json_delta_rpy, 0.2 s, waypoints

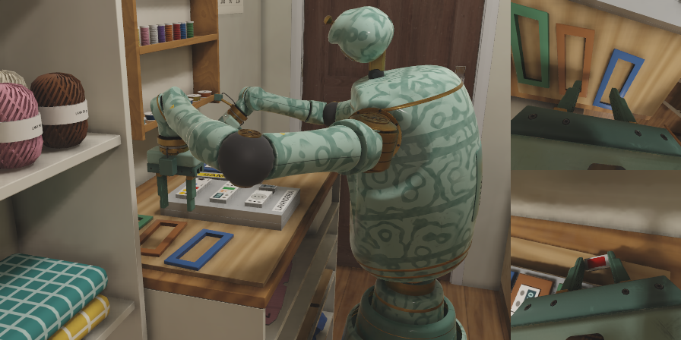R 680 -290 69, 64 31 -71, 43 -90 -2, 43. L 497 321 107, 0 0 -100, -100 0 0, 53. Base. Camera 4 1291 532, 29 -90 -31, -95 -31 0

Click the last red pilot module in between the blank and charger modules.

{"right": {"position": {"x": -4.1, "y": 4.5, "z": 27.2}, "rotation": {"roll": 0.0, "pitch": 0.0, "yaw": 0.8}, "grip": 0.30}, "left": {"position": {"x": -0.2, "y": 0.1, "z": 0.1}}}
